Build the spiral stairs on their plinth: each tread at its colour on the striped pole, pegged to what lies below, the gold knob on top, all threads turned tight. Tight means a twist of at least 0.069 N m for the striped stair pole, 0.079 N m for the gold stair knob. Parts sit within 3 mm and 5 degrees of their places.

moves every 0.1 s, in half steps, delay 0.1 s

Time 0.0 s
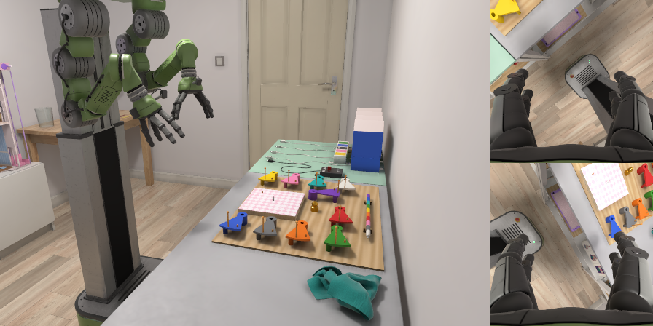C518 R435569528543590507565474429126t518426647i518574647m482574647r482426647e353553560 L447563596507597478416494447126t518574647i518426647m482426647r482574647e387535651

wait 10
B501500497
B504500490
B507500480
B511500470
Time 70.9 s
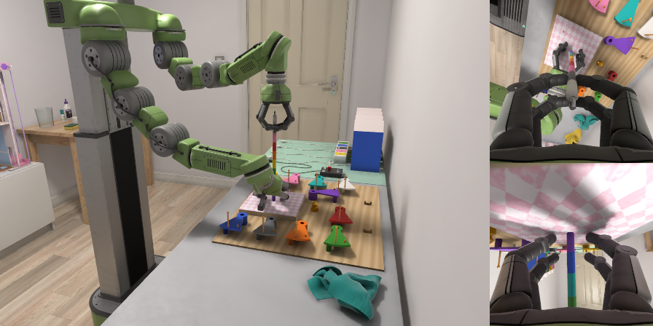C518 R523619530525561575405499533044t518470647i518530647m482529647r482471647e440566518 L522563524500600500599500484006t518511630i518489631m482495629r482505629e473522580

Rt501498500e496508502 L486500512500616500500e487494511
L487500513500616500500e492498511
Ri500501501 L490500516500614500500e496512509
L494500519500614500500e497522508
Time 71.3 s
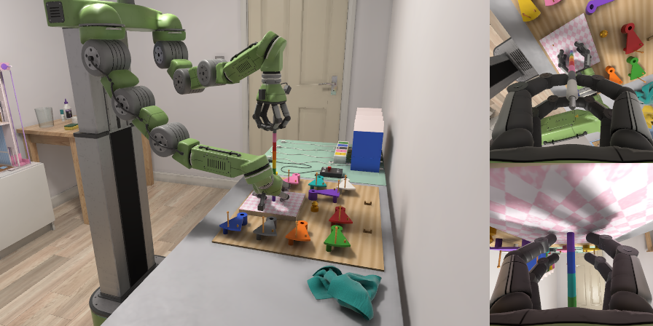C518 R523619530526561575406500533044t518470646i518530646m482529647r482471647e440567518 L519563526500600500552500415006t518511630i518489631m482495629r482505629e470522582

L496500515500590500500
L500500509500544500500
Rt501499501 L502500504500512500500
hold
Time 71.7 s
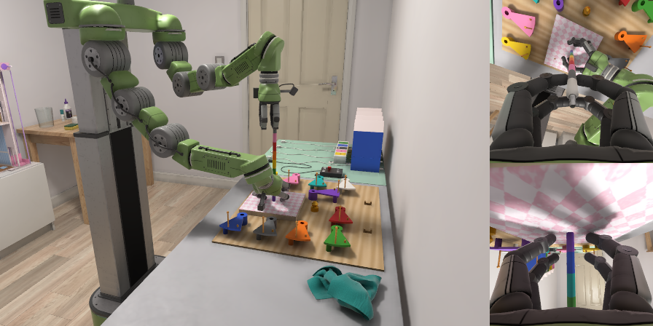C518 R523619530526561575405500533044t518470646i518530646m482529647r482471647e440568518 L518563528500600500503500400006t518511630i518489631m482495629r482505629e470525583

Ri500501502
Ri500501502
hold
Lt500491495i500519489m500516491r500484491
R494516505 Lt500501506i500505505m500500507r500499507
Lt500527518i500473519m500468521r500532521
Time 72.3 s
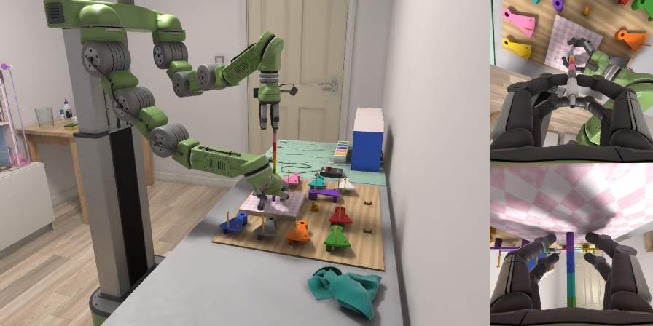C518 R523619530525561575405500532044t519470647i518529647m482529647r482471647e440567518 L518563528500600500503500400007t518512632i518490632m482495632r482506632e470525583

Ri500502501 Lt500550517i500445517m500446519r500554519
Lt500553509i500442508m500439508r500561508
Ri500502501 Lt500537499i500460497m500458497r500542497
Li500482496m500478495r500522495
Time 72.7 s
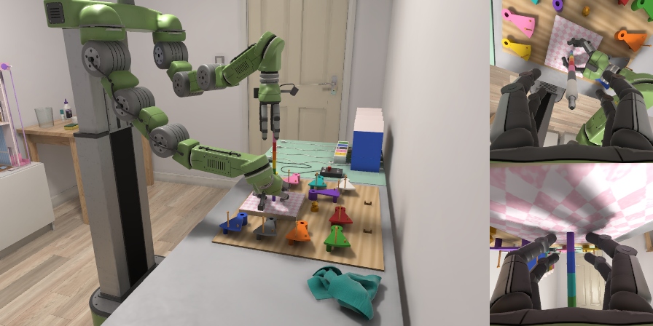C518 R523619530525561575405500532044t519470647i518530647m482529647r482471647e440568518 L518563528500600500503500400118t518567648i518433649m482435649r482565649e470525583

hold
Lt500502499
Ri500502501
Lt500501500
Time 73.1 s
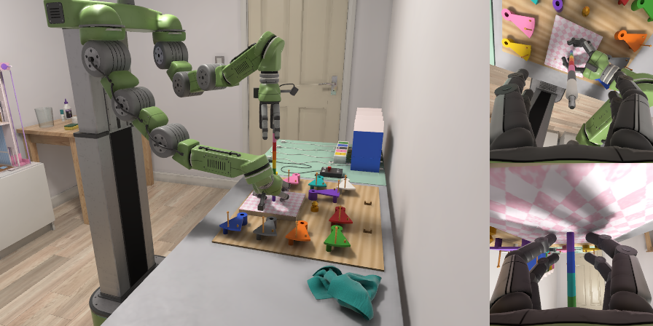C518 R523619530526561575405500532044t519470647i518530647m482529647r482471647e440568518 L518563528500600500503500400126t518573647i518426647m482426647r482574647e470525583

R491504496 L513492503t500490500i500506500m500506500r500495500
R487480475 L535474503t500487500i500511500m500512500r500489500
R486460458500504500500 L555458504i500511500m500512500r500489500
R483450453499510498500t500501500i500500499 L564450504499498498500t500493499i500510499m500511499r500490499
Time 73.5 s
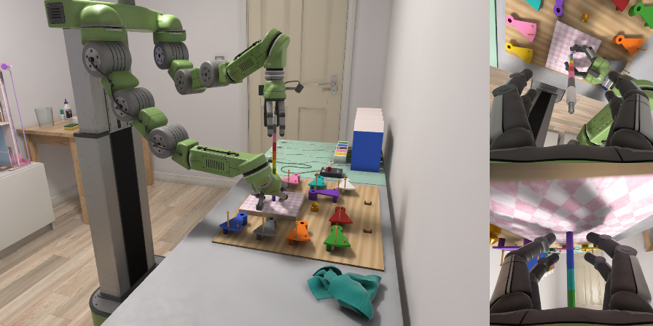C518 R522615524526561574406499534047t519469647i518531648m482529647r482471647e438568516 L526559528500600500503500400109t518562647i518436647m482437647r482564647e475519582

R477456462498518501500t499501500i500499499e470506497 L564454515494484496500t500494500i500510499m500511500r500490499e527466496
R475464481496526502500 L559466533487460491500t500495500i500511499m500512500r500489499
R467464505495530503500i500499500 L559480555481444489500t500495500i500512500m500513500r500488500
R451454527493534504500 L563488572479440490500t500494500i500513500m500512500r500487500
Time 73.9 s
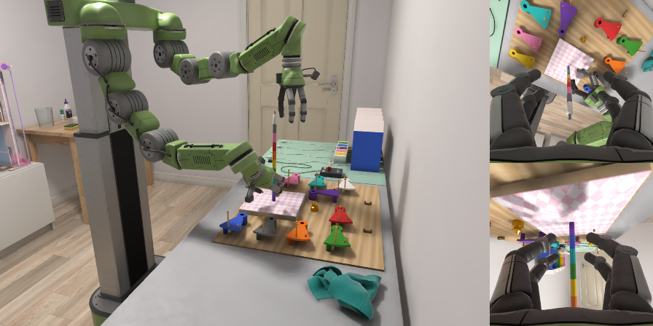C518 R516607519538564567413500550045t518470647i518531647m482529647r482471647e427573520 L540551534505600493528492404090t518555647i518449646m482451647r482551646e482516586

R441442547493532504500 L563488580478444491500t500493500i500513500m500512500r500487500
R441438565496528504500 L556488580479450493500t500492500i500512500m500512500r500488500
R457442580496532506500 L551490584479452497500t500491500i500512500m500512500r500488500
R479444596495542507500 L550490596477448498500t500491500i500505500m500505500r500495500
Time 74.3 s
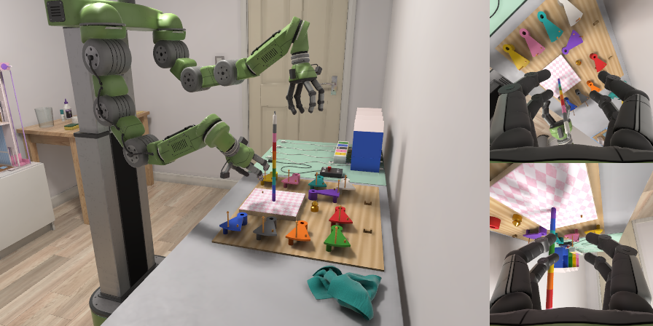C518 R505594531551569552429500570044t518470647i518530647m482529647r482471647e410580533 L553549551515597481562476425066t518545646i518464646m482465647r482536646e485523599

R505454598495550507500 L546490609475448499500t500491500i500505500m500505500r500495500
R528466587496556506500 L536488616474450502500t500489500i500504500r500496500
R549482567499560507500 L526490619475454504500t500498500i500505500m500505500r500495500
R563498549499564507500 L514490618476456505500t500491498i500517496m500517496r500483496
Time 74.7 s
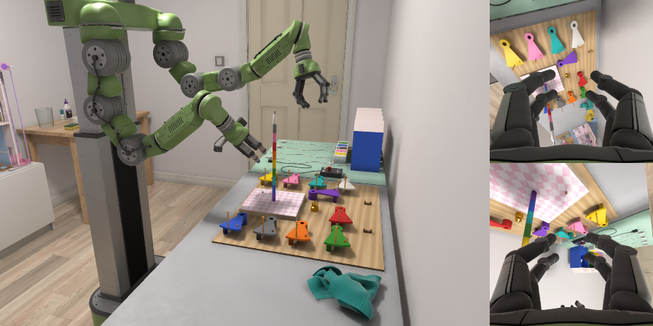C518 R511587549563573525464500593044t518470647i518530647m482529647r482470647e406581542 L562546575524592470585465460049t518534647i518469646m482470647r482531647e486530615

R573512530498566505500 L505490618476458505500t500496500i500501500m500501500r500499500
R582522517498566505500 L500486621475460508500t500493499i500506499m500505499r500494499
R590534506498566505500 L496486621475460508500t500499501i500493502m500492502r500507502
R597544494500566504500 L493486620475460508500i500495501m500494501r500505501
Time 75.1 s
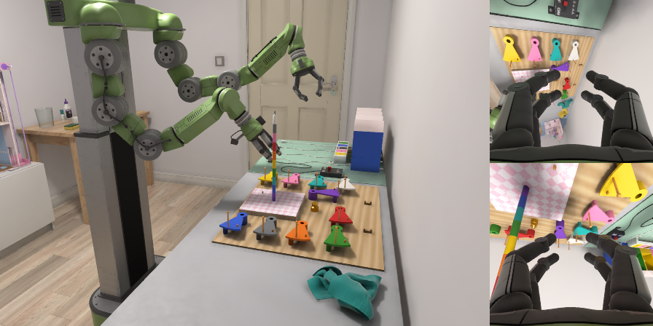C518 R529592553564577492512500599044t518470647i518530647m482529647r482470647e420577549 L563544601530587461594465495037t518529646i518476646m482476646r482525646e482534632

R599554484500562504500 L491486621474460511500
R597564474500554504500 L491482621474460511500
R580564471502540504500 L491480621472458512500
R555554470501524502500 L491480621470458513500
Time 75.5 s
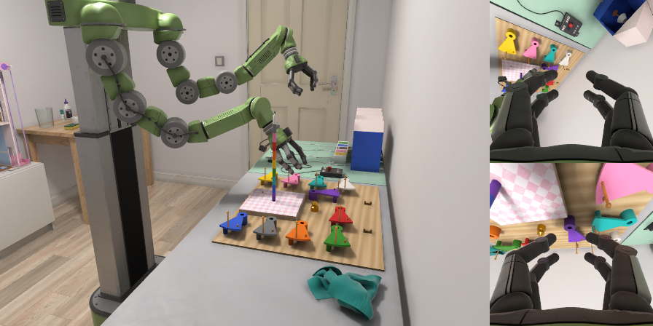C518 R550605548553579469549500587044t518470647i518530647m482529647r482470647e441567554 L562540628537580454592475531043t518530647i518471646m482470647r482530646e476535647

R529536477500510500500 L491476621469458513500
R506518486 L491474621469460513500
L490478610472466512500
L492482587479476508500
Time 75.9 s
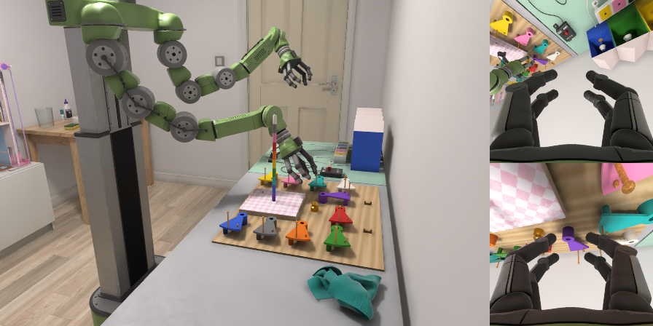C518 R554609546552579467553500585044t518470647i518530647m482529647r482470647e445565554 L561535653544573448580495560043t518530647i518471646m482470647r482530646e473531661

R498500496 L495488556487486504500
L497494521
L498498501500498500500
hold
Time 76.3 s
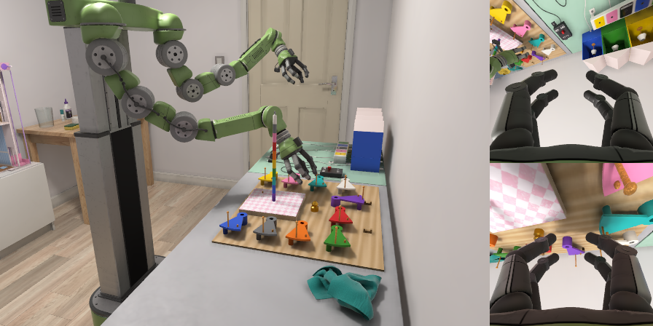C518 R554610546552579467553501585044t518470647i518530647m482529647r482470647e445565554 L561534661546571446576500565043t518530647i518471646m482470647r482530646e472529665

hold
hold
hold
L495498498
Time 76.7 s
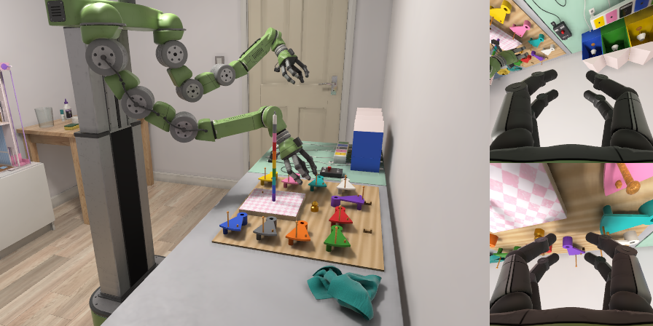C518 R554610546552579467553501585044t518470647i518530647m482529647r482470647e445565554 L561534661546571446576500566043t518530647i518471646m482470647r482530646e472529664

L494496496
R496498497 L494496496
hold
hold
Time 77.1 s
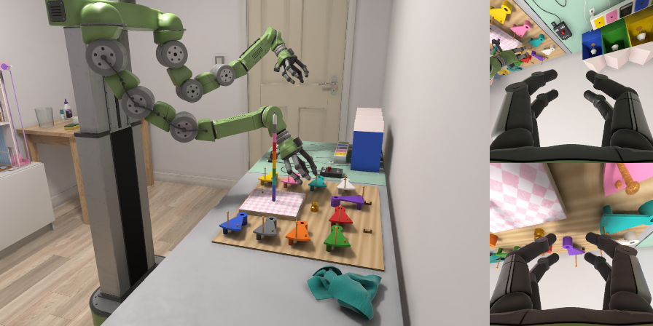C518 R554610545552579467553501585044t518470647i518530647m482529647r482470647e445565554 L561534661546571447576500566043t518530647i518471646m482470647r482530646e472529664

R490478489497508495500
R483458479494514487500
R480452479491516487500
R484460481493514490500
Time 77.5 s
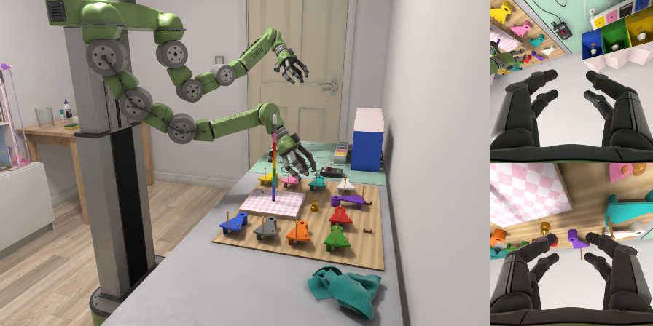C518 R551603542554574460560500580044t518470647i518530647m482529647r482470647e442567554 L561534661546571446576500565043t518530647i518471646m482470647r482530646e472529664

R489476487
R495492494499502498500
hold
hold
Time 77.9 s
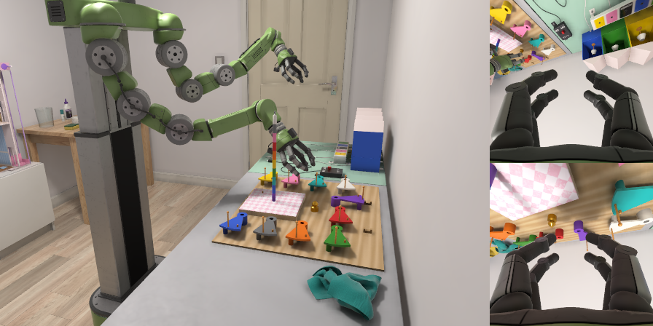C518 R550600541554572457562500578044t518470647i518530647m482529647r482470647e441567554 L561534661546571446576500565043t518530647i518471646m482470647r482530646e472529664

R497498499
hold
B503500500
B513499500
B526498500
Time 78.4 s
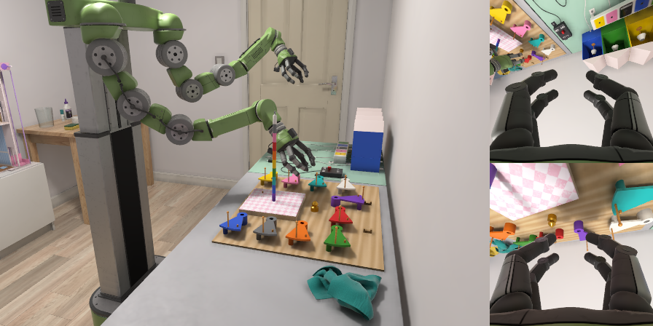C518 R550599540554572457562500578044t518470647i518530647m482529647r482470647e443567553 L561533661547570446576500566043t518530647i518471646m482470647r482530646e474529663

B535498500
B538498500
L506504495 B536498500
B527498500
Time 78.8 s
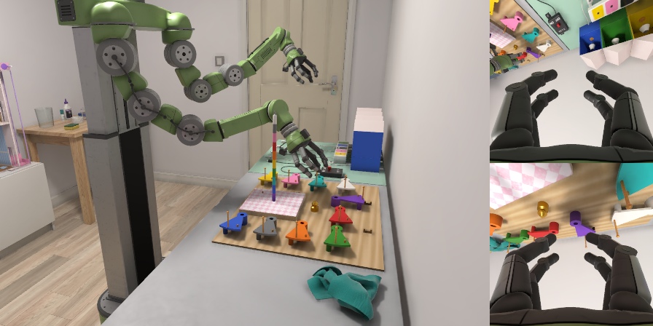C518 R565600534554572457562500578044t518470647i518530647m482529647r482470647e457567547 L576534654546571447576500566043t518530647i518471646m482470647r482530646e489529657

B513499500
hold
hold
hold
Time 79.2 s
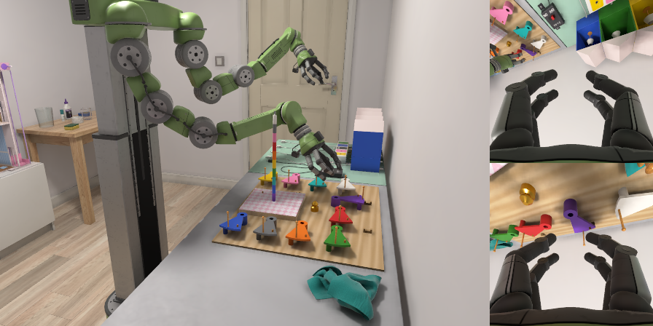C518 R569600532554572457562500578044t518470647i518530647m482529647r482470647e459568546 L580534653546571447576500566043t518530647i518471646m482470647r482530646e491529656

hold
hold
hold
hold
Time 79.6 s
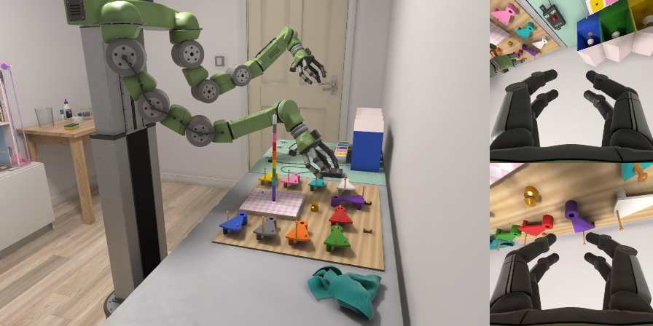C518 R570600532554572457562500578044t518470647i518530647m482529647r482470647e460567546 L580534653546571446576500565043t518530647i518471646m482470647r482530646e492529656

hold
hold
R493522504
R494550505
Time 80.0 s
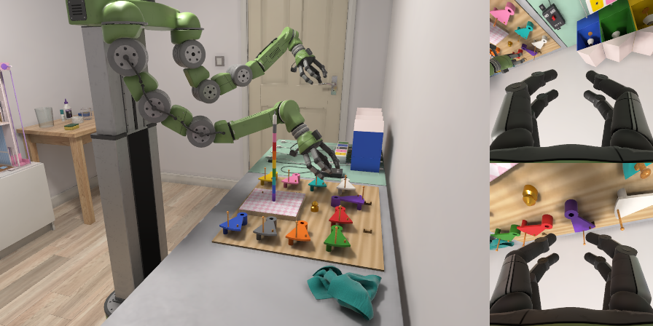C518 R569600533554572457562500578044t518470647i518530647m482529647r482470647e460568546 L579534653546571446576500566043t518530647i518471646m482470647r482530646e491529656

R498554501
R502540495
R500522496499500498500
hold
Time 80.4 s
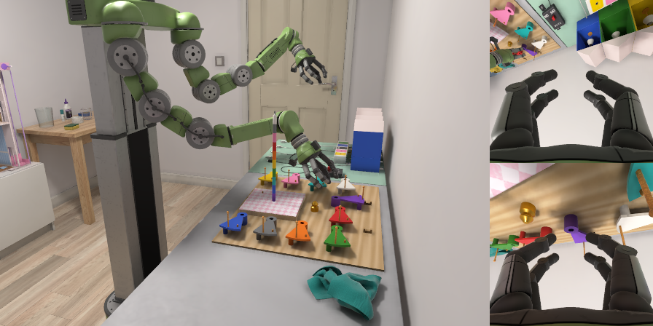C518 R569611533554572457563500578044t518470647i518530647m482529647r482470647e459569546 L580534653546571446576500565043t518530647i518471646m482470647r482530646e491529656

hold
hold
hold
hold
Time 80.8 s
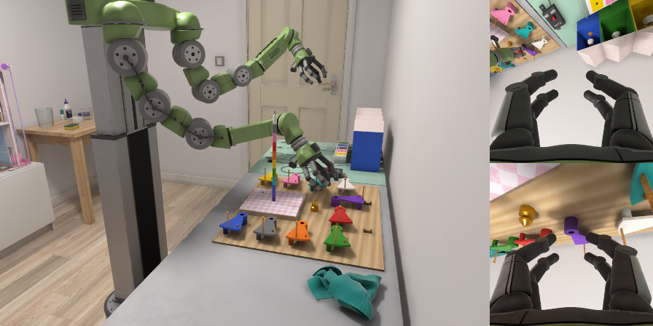C518 R569611533554572457562500578044t518470647i518530647m482529647r482470647e459569546 L580534653546571446576500566043t518530647i518471646m482470647r482530646e491529656

R500498496
R500498496
hold
hold
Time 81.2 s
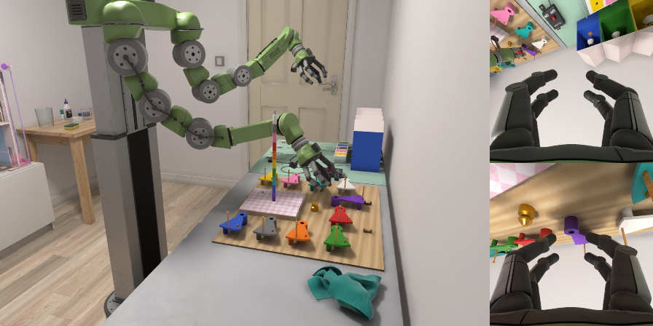C518 R570611532554572457562500578044t518470647i518530647m482529647r482470647e459569546 L580534653546571446576500566043t518530647i518471646m482470647r482530646e491529656

R513516489
R525534479
R528540475
R525536479
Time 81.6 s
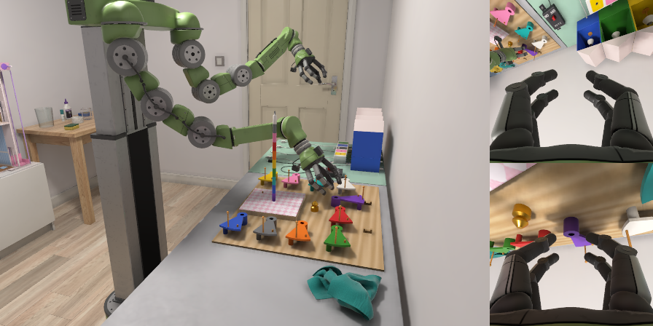C518 R573616530554572456563500578044t518470647i518530647m482529647r482470647e464567545 L580534653546571447576500566043t518530647i518471646m482470647r482530646e491529656

R521528483
R513520487
hold
R498502496
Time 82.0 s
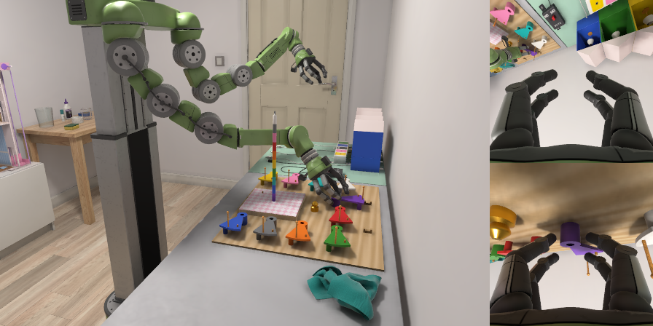C518 R578622526554572456563500578044t518470647i518530647m482529647r482470647e468564544 L580534653546571447576500566043t518530647i518471646m482470647r482530646e491529656

R497498499
Rt500504500i500497500m500497500r500503500
Rt500506500i500495500m500495500r500505500
Rt500506500i500495500m500495500r500505500
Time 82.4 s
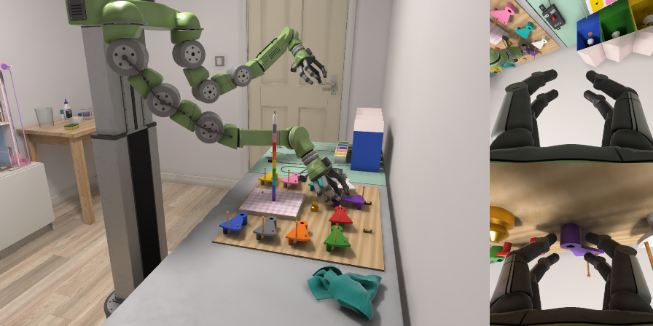C518 R578622526554572457562500578039t518473647i518528647m482527647r482473647e468563544 L580534653546571446576500566043t518530647i518471646m482470647r482530646e491529656

Rt500506500i500495500m500495500r500505500
Rt500506500i500495500m500495500r500505500
Rt500506500i500495500m500495500r500505500
Rt500506500i500495500m500495500r500505500
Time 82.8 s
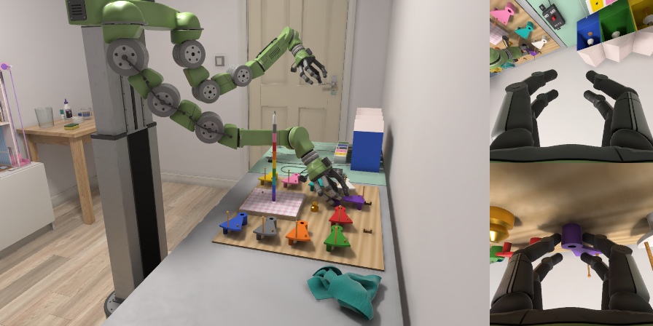C518 R578622526554572457562500578027t518480647i518523647m482521647r482479647e468564544 L580534653546571446576500566043t518530647i518471646m482470647r482530646e491529656

Rt500501500i500499500m500495500r500505500
Rt500500499m500494500r500506500
Ri500499499m500494500r500506500
Rm500494500r500506500
